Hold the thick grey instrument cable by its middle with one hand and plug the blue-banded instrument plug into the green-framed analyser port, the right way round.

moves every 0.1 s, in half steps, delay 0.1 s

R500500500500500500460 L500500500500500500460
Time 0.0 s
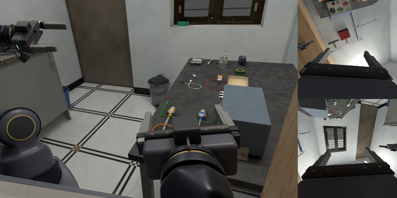C529 R509547324507507600401511506110e444499248 L424527414600507502501460592110e350513337

R498502503498500499460 L504502501502500501460
R494506508494498498460 L510506500503502502460
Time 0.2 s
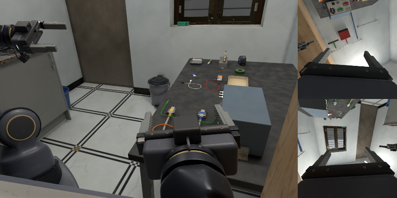C529 R509548324507507600401511506110e444499248 L424527414600507502501460592110e350513337

R491512516490496497500 L520512500505506504500
R489520525484494498460 L530520500507508508460
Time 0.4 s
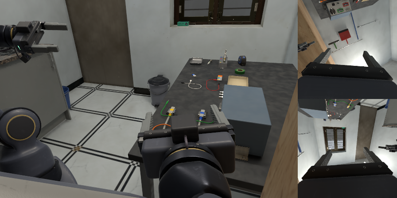C529 R508549326505511599401512504088e444499248 L426528414600509501503458591090e350513339

R484528535478492496460 L539526501510510510460
R481538543472490494460 L549532501513512509462
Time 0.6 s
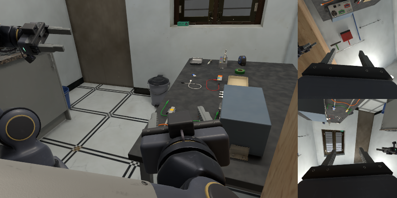C529 R506552329502519598401514500060e444499247 L430531414599512497508455589070e350511342

R478544551469486495472 L556536501515514511500
R479548556468484496500 L558540503515516513500
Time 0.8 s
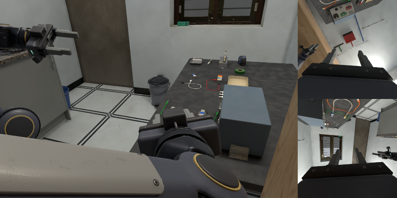C529 R504557335498530595401515493032e446499247 L436535414598516493514451586057e350509347

R482550559468482496500 L558540503517516515500
R482554561470478498500 L560540502517514515500
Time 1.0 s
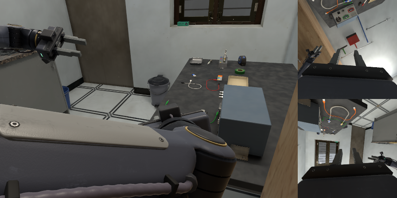C529 R502561340494538592402515487032e449499247 L441538414597521489521448583038e351508351

R485554564472476497500 L558540503515514513500
R486550567474476498500 L556538501515514513500
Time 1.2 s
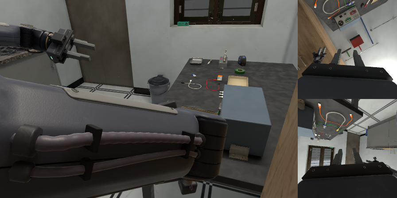C529 R501567346486548586404514477032e457499249 L448543415595527485528444578038e354506357

R486548569476474499500 L556538504515514516500
R490546567479472502500 L554538505514514515500
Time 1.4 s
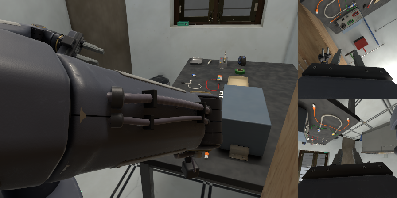C529 R499574356477558578407511464032e471501256 L455548415592535481537441572038e359503366

R494548572480470500500 L555538503515514513500
R497550572483468500500 L553536502517514515500
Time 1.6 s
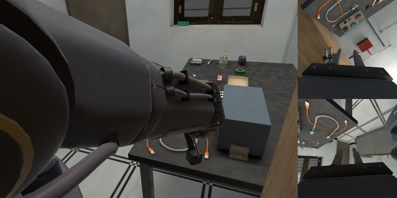C529 R498579364468564570412507452032e482504264 L462553416589541478544439566038e364501372

R500552567486468499500 L549534504517514515500
R507558565488468499500 L549532504515514513500
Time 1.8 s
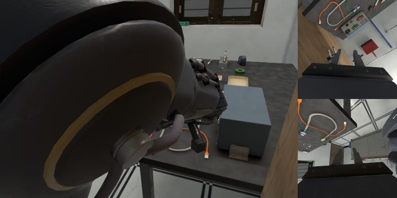C529 R499585372459568561419504441032e490508275 L467557416585547476551438560038e368500377

R513566559493470500500 L549532504514514515500
R518576553493472500500 L550532507515514516500
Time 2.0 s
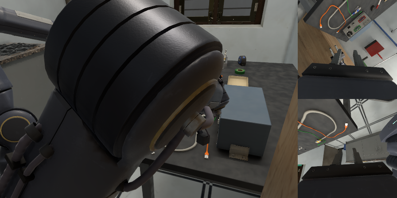C529 R500592379452570554427502432032e498514285 L473560417580553474558439553038e374499382

R524580542496476499500 L546528504515514513500
R524582535497478498500 L544526505515514513500
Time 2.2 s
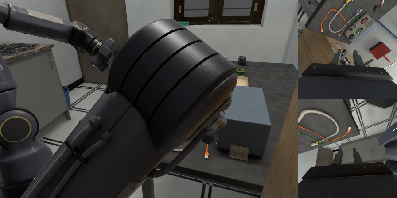C529 R503601384448571547434500425032e504522294 L479564418576559472564439546038e379499387

R525574523498484499500 L536522504512512514500
R521562518500488500500 L530518502510510510500
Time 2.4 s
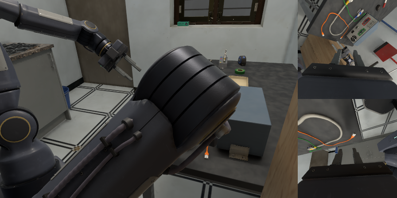C529 R505608386445572543438500422032e506526298 L482566418572563472569440541038e381499389

R517548510500492500500 L522512501508508506500
R511530505498494499500 L514506501506504505500
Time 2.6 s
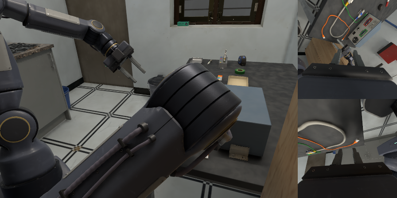C529 R507616389443571540442499419032e510534304 L486568419568567471573441536038e387499392

R506516502 L507502500
L501500498502500501500
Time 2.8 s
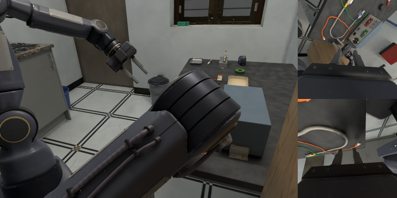C529 R508618389443572539443499418032e510536306 L487569419567568472573442535038e388500393

hold
L500498497
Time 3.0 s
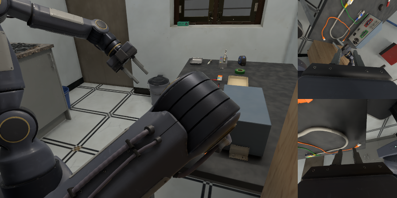C529 R508618389443572539443499418032e510536306 L487569419567569472574442535038e388500393

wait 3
L498498496
R498496496
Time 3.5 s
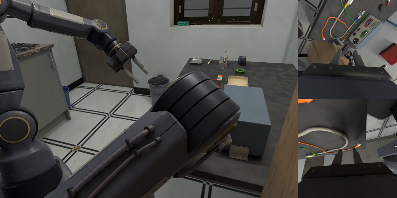C529 R508618389443572539443499418032e510536305 L487569419567569472574442535038e388500393

L498496496
hold
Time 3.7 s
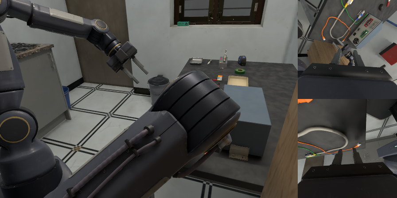C529 R508617389443572539443499418032e510536305 L487569419567569472574442535038e388500393

R498500499
R498502499
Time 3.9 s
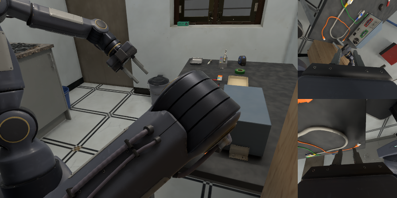C529 R508617389443572539443499418032e510536305 L487569419567569472574442535038e388500393

R497510500
R494520501503500500500
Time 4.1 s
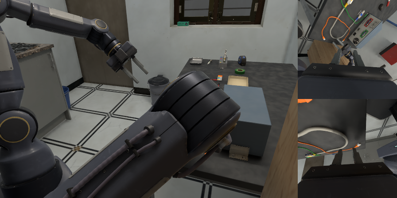C529 R508618389443572539443499418032e510537306 L487568419567569472574442535038e388500393

R493528502
R493532502
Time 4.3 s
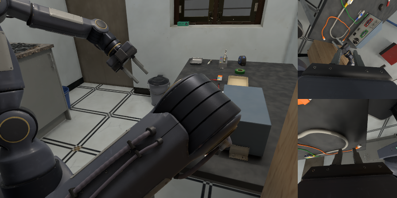C529 R507622389443572540443500418032e511538306 L487569419567569472574442535038e388500393

R494528501
R497520500500498500468
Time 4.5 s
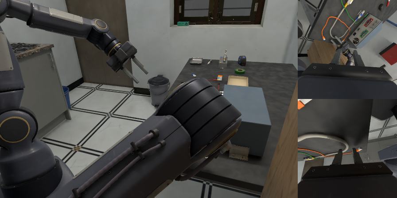C529 R507625390443572540443500418032e512540307 L487569419567569472574442535038e388500393

R498510499
R498504499
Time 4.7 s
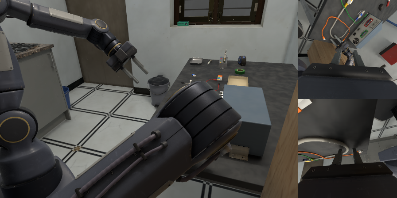C529 R507627390442572539444500417032e512541308 L487569419567569472574442535038e388500393

hold
hold
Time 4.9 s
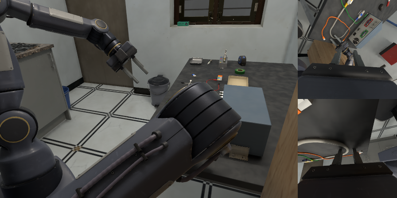C529 R507627390442572539444500417019e512541308 L487569419567569472574442535038e388500393

hold
hold
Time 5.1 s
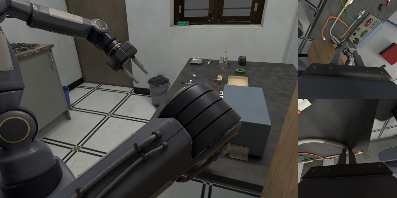C529 R507627390442572539444500417008e512541308 L487569419567569472574442535038e388500393

hold
R500498497499500494500 L501502498502502501500
R500494497497502490500 L507504500502504504500
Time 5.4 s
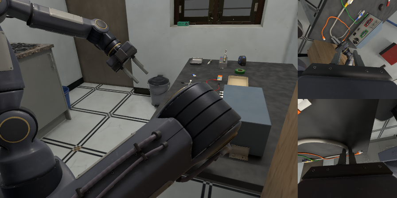C529 R507627390442572539444500417008e512541308 L487569419567569472574442535038e388500393

R500490497495502484500 L514506501504506505500
R499488494494500478500 L520510503507508508500
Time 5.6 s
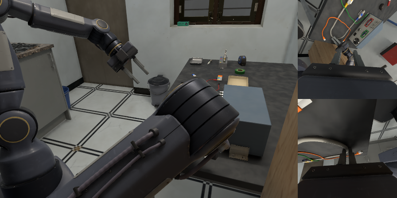C529 R507626390446575539443502418008e510537308 L488569419565570471575443533038e390500394

R499486494491500471500 L526514505510510510500
R500484493488502469500 L531516505512512511500
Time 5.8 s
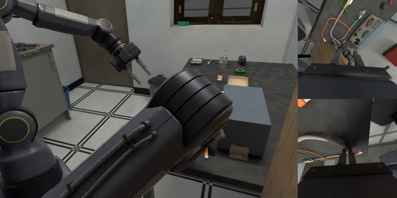C529 R507625389454581537443505418008e506532309 L491571420562573471578445528038e394500396

R502482491488500466500 L532516506511512513500
R503482490489500465500 L535518506512512514500
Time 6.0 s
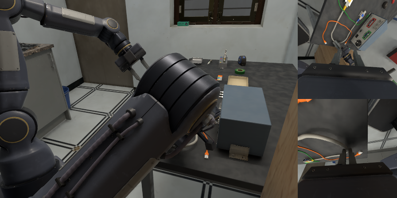C529 R507624389461585534443507418008e503529310 L493572420559576472581446524038e396501397

R503484490488500466500 L537518507513512512500
R502482487488500466500 L537518507513512512500
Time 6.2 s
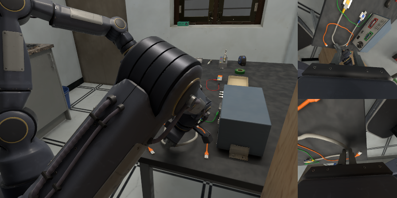C529 R507622388473591531445511418008e497524311 L497574422553580472585450518038e402502399

R503482485489500465500 L536518509512512514500
R503484485489502465500 L537520507512514514500
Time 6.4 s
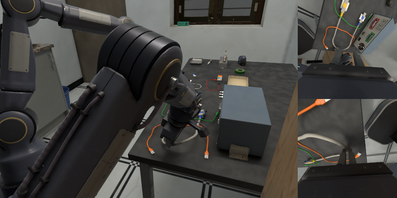C529 R508620387487596525447515417008e487517313 L502577423546585474589455510038e411504402

R506486485488502466500 L538522506512514514500
R507486483488500466500 L540526507512512514500
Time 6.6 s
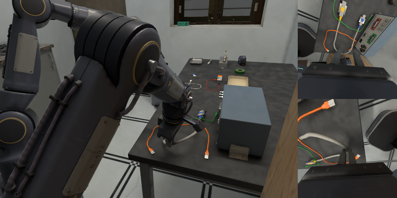C529 R508618385500598521448518416008e480514316 L507580424540588475591459503038e418507403

R509486482489500465500 L541528505513512512500
R507488480489500465500 L544530505513512512500
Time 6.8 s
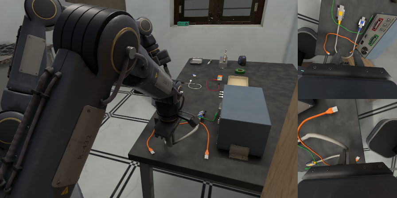C529 R509617384513598517451521415008e473512318 L511583425534591478593464497038e425510403

R510488480488500466500 L542532504512512514500
R511490478488502466500 L544538505511512513500
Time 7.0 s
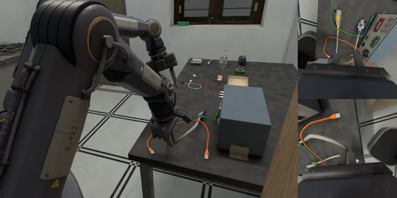C529 R510616382525596513454523414008e465510320 L516586426529594481595469491038e432513403

R511490478489502465500e433500528 L543540502510512510500
R509492477489500465500e430506528 L544542500510510510500
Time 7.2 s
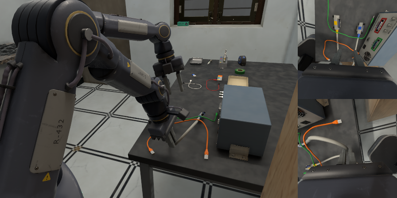C529 R512615380537593509456525414008e458510323 L521591426523596483596474486038e439518404

R512492474489500465500 L543544499510510510500
R513494472488500466500 L541544498508508509500
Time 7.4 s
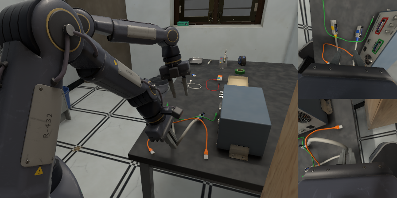C529 R513614378546589506459527413008e454511324 L524594426520597485596477482038e443520403

R515494473488502466500 L540542497508508509500
R515494473488502466500 L537542497507508508500
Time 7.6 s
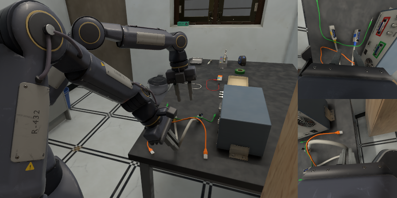C529 R515614374559581501463527411008e442514330 L530600427515598488596483477038e452528402

R513494475491500468500 L531536498505506506500
R511496478492500474500 L524528498505504504500
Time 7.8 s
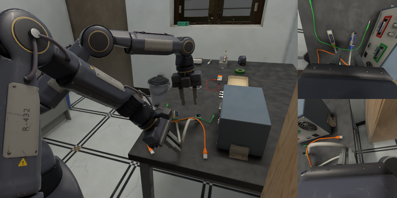C529 R516614373566575498466528410008e438516332 L533604426512599489596485475038e455531402

R506496485494500481500 L518518496503502502500
R503496490497500488500 L512512497502502501500
